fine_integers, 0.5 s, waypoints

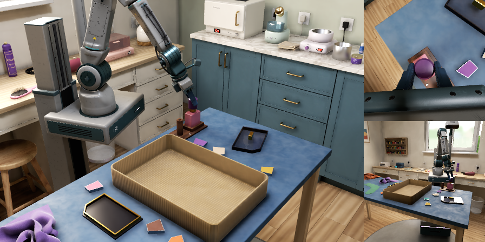R 427 119 133, 33 27 -91, 64 -77 0, 37. Base. Camera 884 -1238 783, -31 83 -46, 94 35 -1
42713,11853,13269,-27597,-9929,-6106,3709,0,0,0

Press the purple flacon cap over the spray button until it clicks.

42812,12046,10470,-27588,-9940,-6085,2705,1,-30,1
